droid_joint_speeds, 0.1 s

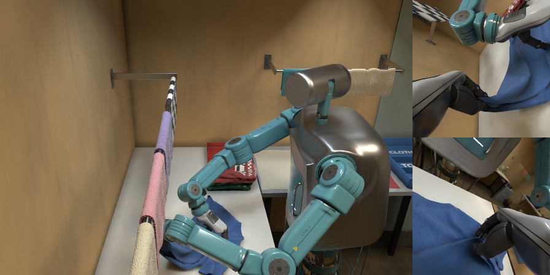R joints 76 -14 -82 39 103 -85 -98, 425 110 42, 0 0 -100, -84 54 0, 16, tips 15 31 124, 21 62 125, 4 63 125. L joints 49 30 -22 82 74 -71 -62, 609 201 127, 33 -13 -93, -27 94 -22, 0, tips 12 -43 124, 25 -46 124, 4 -54 126. Torso joints 278. Base. Camera 453 1142 986, 1 -89 -45, -100 -1 0

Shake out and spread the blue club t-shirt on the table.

[0.01, 0.02, 0.01, 0.02, 0.00, -0.01, 0.01, 0.83, 0.000, 0.000, 0.000, 0.000, 0.000, 0.000, 0.000, 0.000, 0.000, 0.00, 0.00, 0.00, 0.00, 0.00, 0.00, 0.00, 1.00, 0.000, 0.000, 0.000, 0.000, 0.000, 0.000, 0.000, 0.000, 0.000, 0.000, 0.000, 0.000, 0.00]
